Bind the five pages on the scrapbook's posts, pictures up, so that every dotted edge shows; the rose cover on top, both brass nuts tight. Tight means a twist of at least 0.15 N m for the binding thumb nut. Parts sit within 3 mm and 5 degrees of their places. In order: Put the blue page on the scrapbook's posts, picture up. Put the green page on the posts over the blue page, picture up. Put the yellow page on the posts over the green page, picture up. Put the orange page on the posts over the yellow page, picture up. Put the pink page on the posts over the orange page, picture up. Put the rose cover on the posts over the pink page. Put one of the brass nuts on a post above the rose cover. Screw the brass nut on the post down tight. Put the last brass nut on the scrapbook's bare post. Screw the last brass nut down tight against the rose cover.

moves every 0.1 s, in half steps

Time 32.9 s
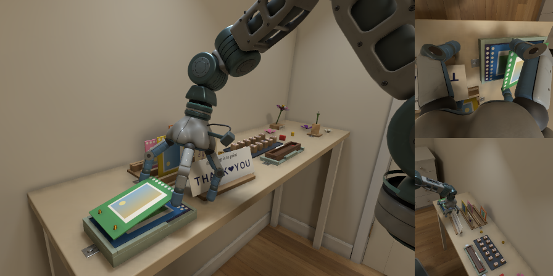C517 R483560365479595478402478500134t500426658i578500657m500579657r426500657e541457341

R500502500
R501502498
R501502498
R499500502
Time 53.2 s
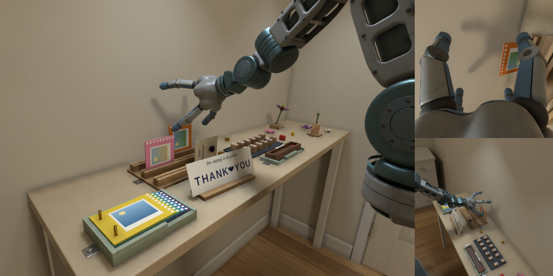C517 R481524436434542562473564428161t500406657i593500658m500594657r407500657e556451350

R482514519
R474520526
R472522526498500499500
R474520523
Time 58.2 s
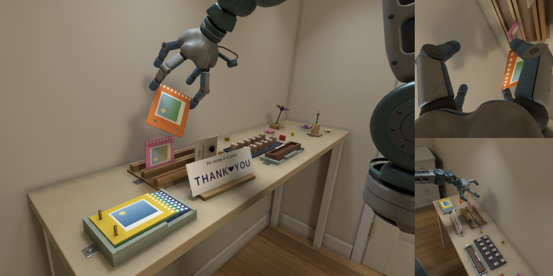C517 R475507411444574537447502415135t500426658i579500657m500579657r426500658e558445334

R509548425457524495500i464500500m500464500
R505546423459524493500i463500500
R505546423460526494500i462500500m500463500
R507546424461528492500m500462500
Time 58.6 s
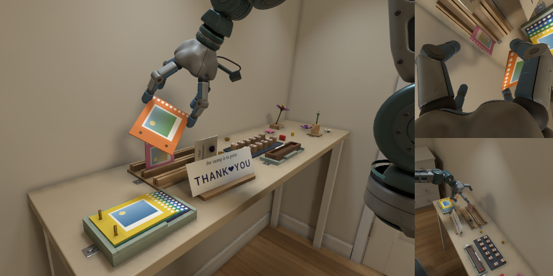C517 R477517394453585522432480430135t500426658i579500657m500579657r426500658e557445330

R508548425462528491500i461500500m500461500
R506550429462528488500i460500499m500460499
R504554435463528486500i459500499m500459499
R504558439466530486500i458500499m500458499
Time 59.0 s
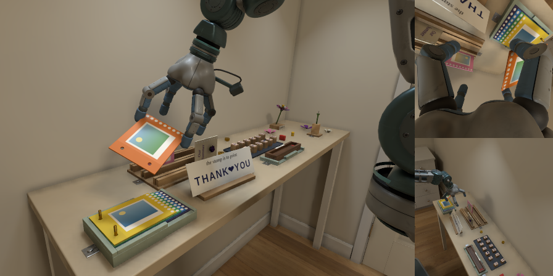C517 R479528378463593507417470453135t500426658i579500657m500579657r426500658e554446329

R504560446467530484500m500458498
R505562452468530483500i457500499m500457498
R503566461470528484500i456500498m500456498
R501566467474526484500i455500498m500456498
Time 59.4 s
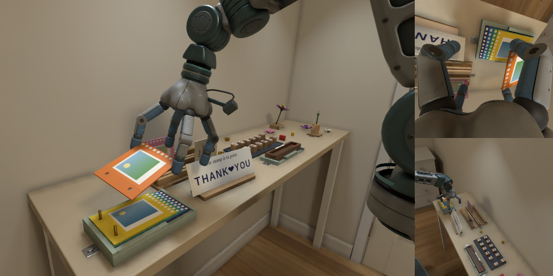C517 R480542367474596492406473480134t500426658i579500657m500579657r426500658e548449333

R501558474479522485500i454500498m500455498
R502548480484516489500
R502538487489510492500i453500498m500454498
R501528491493506495500
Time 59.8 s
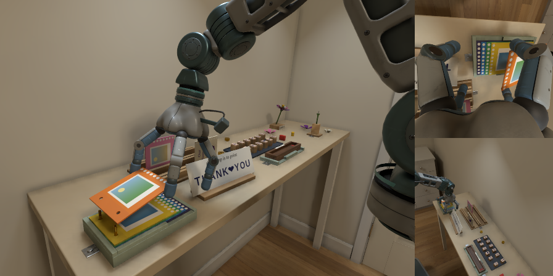C517 R480552362481597483402480495134t500426658i579500657m500579657r426500658e542453338

R501516496497504498500i452500498m500453498
Ri452500497
R500500500i451500497m500452497
hold
Ri450500497m500451497
hold
R500502500m500450497
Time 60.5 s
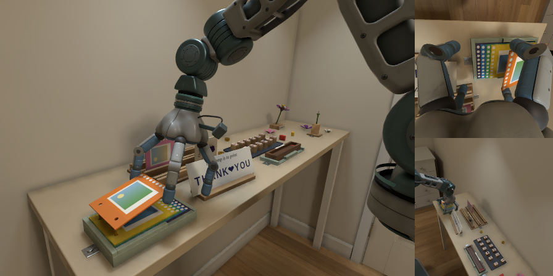C517 R480555361482597481402482498134t500426658i579500657m500579657r426500658e541454339

R500508500499502502500
R498514499498502503500
R500514500498502503500
R500510500
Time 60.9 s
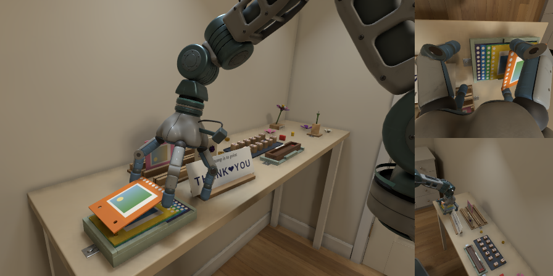C517 R480558361481596480402480499134t500426658i579500657m500579657r426500658e540455340

R499506502
R500506500
hold
R501502498
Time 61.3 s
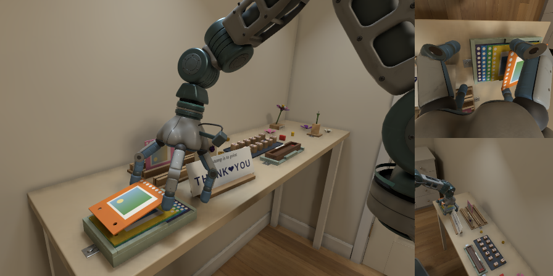C517 R480559361480596480402480499134t500426658i579500657m500579657r426500658e540455340

R500502500
R498502503
R498502503
R500504500
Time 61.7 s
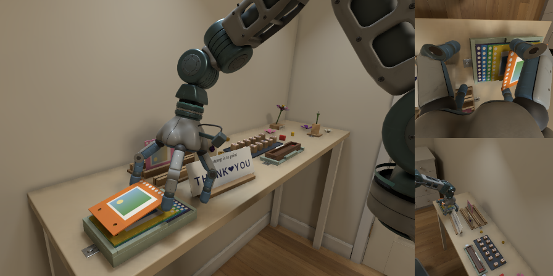C517 R480559361480596480402480499134t500426658i579500657m500579657r426500658e539455341

R501506498
R501506498
R500504500503500500500
R500504500
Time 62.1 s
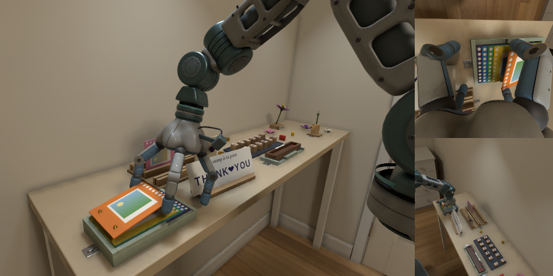C517 R480560361480596481402480499134t500426658i579500657m500579657r426500658e539455340

R501504498
hold
hold
R499500502
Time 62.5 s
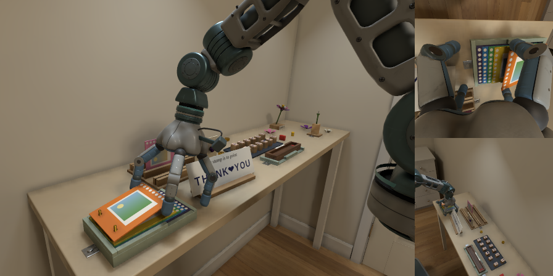C517 R480561361481596482402480499134t500426658i579500657m500579657r426500658e539455340

R499500502501500498500
R500500500502500497500
R500498497502500497500
hold
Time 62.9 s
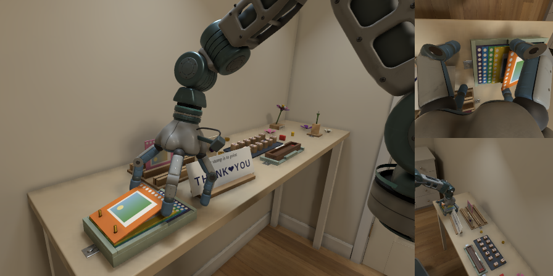C517 R480561361483597483402482499134t500426658i579500657m500579657r426500658e538455339

hold
hold
R502500501505500496500t500487500i462500505m500462505r487500500
R502500501509500491500t500485501i466500508m500466508r485500501
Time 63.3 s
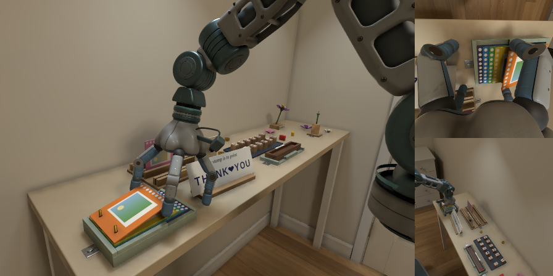C517 R480561361484598485401484498142t500419658i579500658m500579658r420500658e538455339

R500498500511500491500i470500509m500470509r486500501
R500496500514500488500t500492500i478500508m500478508r490500500
R500496500515500486500t500495499i480500506m500480506r494500499
R498498499515500486500i483500505m500482505
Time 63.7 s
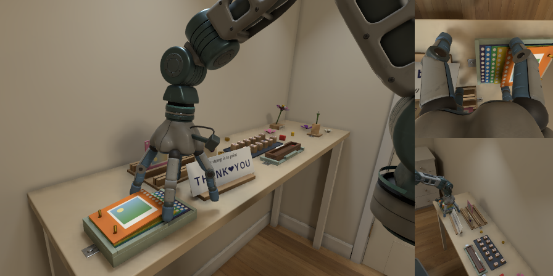C517 R480560362493600495400493497155t500407658i581500663m500581663r407500658e536455334

R498500499514500488500i485500504m500485504
R500500497510500490500i487500503m500487503
R501500498506500495500i490500502m500490502
Ri492500501m500492501
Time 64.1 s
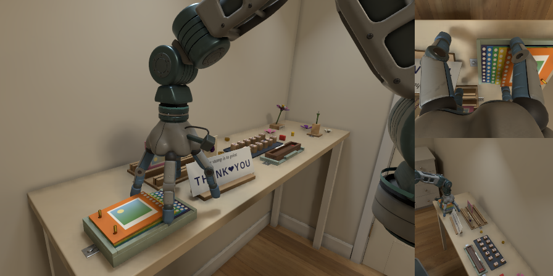C517 R480560362499600500400499497157t500406657i582500663m500582663r406500657e533456331

R502500501i494500500m500494500
Ri497500500m500496500
R502500504i499500499m500499499
R504500505i501500499m500501499
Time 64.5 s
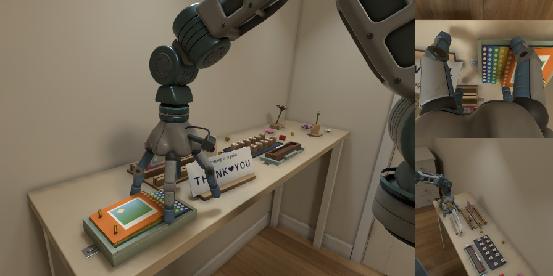C517 R481560362499600501400499497158t500406657i583500661m500583661r406500657e533456331

Ri502500498m500503498
Ri504500498m500504498
Ri505500498m500505498
Ri507500498m500507498
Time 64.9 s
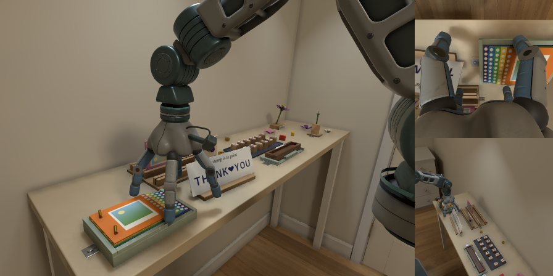C517 R481560363499600501400499497161t500406657i587500659m500587659r406500657e534456331

R500498500i507500498m500507498
R500488500
R500476500500498500500
R500468503503494502500
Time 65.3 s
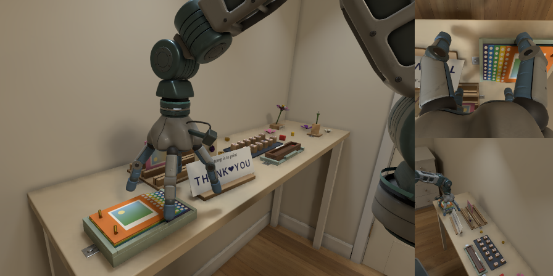C517 R481557363499600501400499496161t500406657i593500658m500593658r406500657e535455330

R500464507507490505500e518486481
R498456513510484510500e526482477
R497450518514476512500
R500448524520470514500
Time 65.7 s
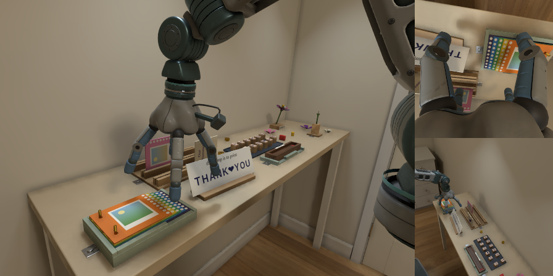C517 R480547366490599509402492481161t500406657i593500658m500593658r406500657e540451326

R498448530523466516500
R495450531527462517500
R496450534533460516500
R496450534534462514500
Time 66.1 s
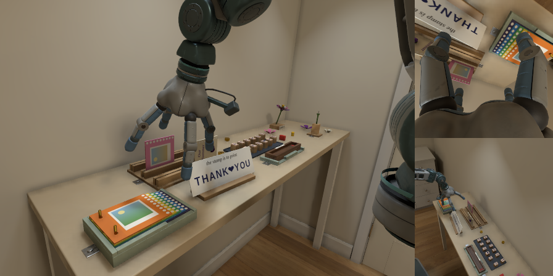C517 R479536374474593525413488452161t500406657i593500658m500593658r406500657e550446321

R497450532535462513500
R497452535538464512500
R496452534539464510500
R496452534541466507500
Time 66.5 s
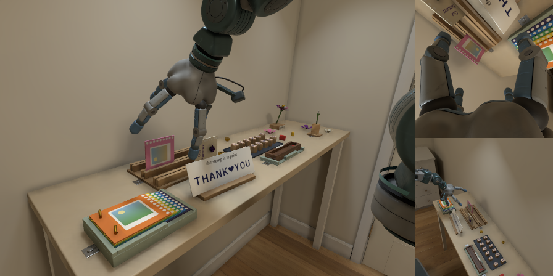C517 R478525381457581540431499428161t500406657i593500658m500593658r406500657e559444317

R496452534543468505500
R497458532544470507500
R497466532545470505500
R497478529547472503500
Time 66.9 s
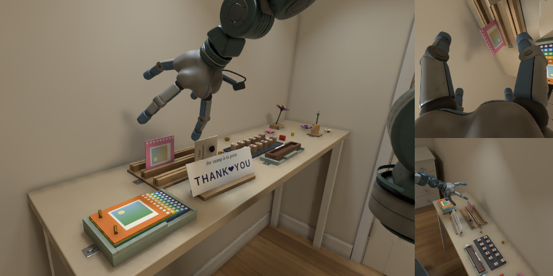C517 R477516389444564553448523418161t500406657i593500658m500593658r406500657e565443315

R495492528548476502500
R494510525548478502500
R496524524546480501500
R494536523543484501500
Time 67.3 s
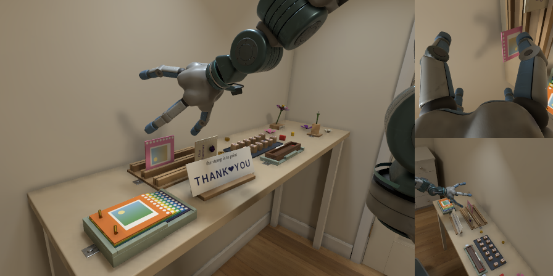C517 R475519394434544562462551423161t500406657i593500658m500593658r406500657e562443319

R492542521539488500500
R490540518530492499500
R489532516523494499500
R488524514514496500500
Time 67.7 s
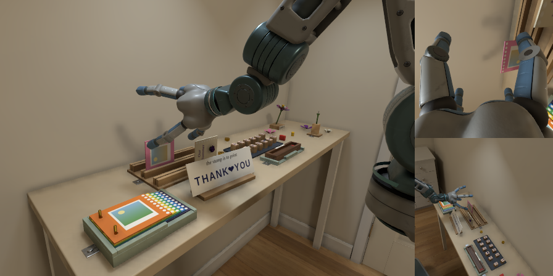C517 R473526398431531565467566433161t500406657i593500658m500593658r406500657e551447328

R488520514509498501500
R493512510
hold
hold
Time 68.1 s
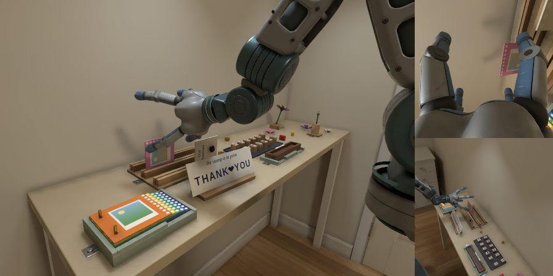C517 R472529400430529566467568435161t500406657i593500658m500593658r406500657e546449332

hold
R490506508
R481510516
R476516524
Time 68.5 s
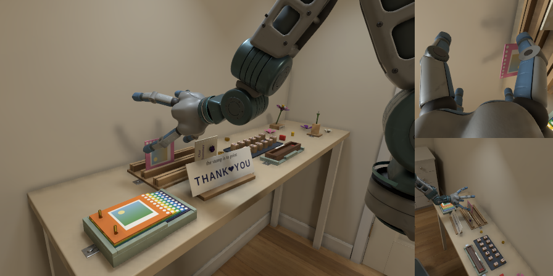C517 R469530402430529566467568435161t500406657i593500658m500593658r406500657e544450334

R474516526502500501500
R474512523
R476510520
R484506516
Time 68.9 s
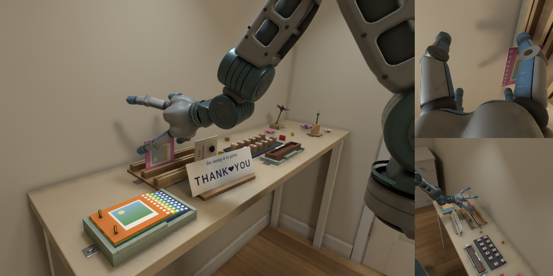C517 R464533407430528566466568435161t500406657i593500658m500593658r406500657e539454338

R489504512
R494502505
hold
R500500500
Rt500506500i494500500m500494500r506500500
Rt500512500i488500500m500488500r512500500
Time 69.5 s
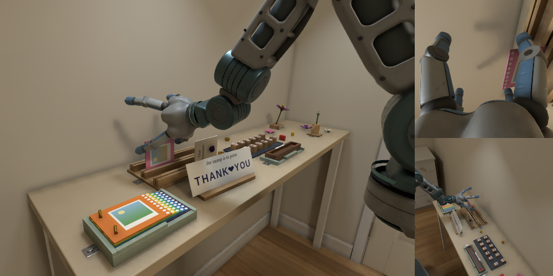C517 R463533408430528566466568435161t500407657i593500658m500593658r407500657e538455339

Rt500512500i488500500m500488500r512500500
Rt500511500i489500500m500489500r511500500
Rt500501500i499500500m500499500r501500500
Rt500505502i488500503m500488503r510500503
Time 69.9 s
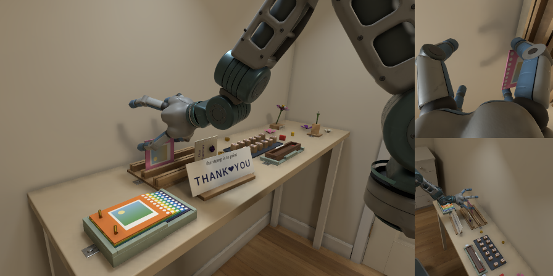C517 R463533408430528566466568435142t500421658i582500657m500582657r420500658e538455339

Rt500513503i475500504m500475504r523500504
Rt500522502i463500503m500463503r535500502
hold
Rm500465502r517500499
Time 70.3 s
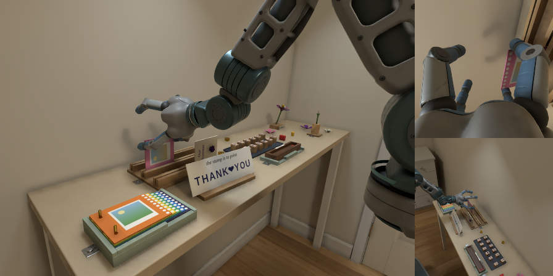C517 R463533408430528566466568435121t500440660i579500659m500580659r449500661e538455339

Rt500486497i495500498m500494498r477500496
Ri494500498m500493498
Ri492500498m500492498r475500497
Ri490500500m500490500
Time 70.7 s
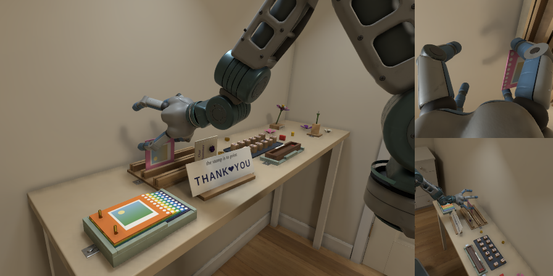C517 R463533408430528566466568435134t500428658i581500656m500581656r432500658e538455339

Ri489500501m500489501
Ri488500502m500488502
Ri487500502m500487502
Ri485500502m500486502
Ri484500502m500485502
R500498500i483500503m500484503
R500488500i482500503m500482503
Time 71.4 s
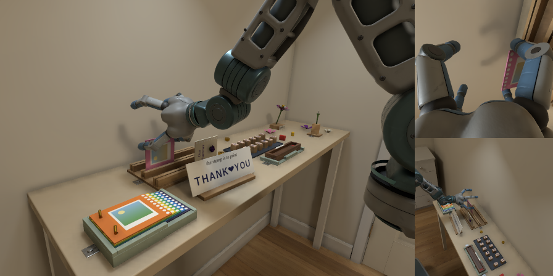C517 R463533408430528566466568435136t500426657i580500656m500580656r426500658e538455339

R500474500499500502500i481500503m500481503
R502464497494500501500i481500503m500480503
R503460492490502500500i480500502m500479503
R505460486483504500500i478500502m500478503
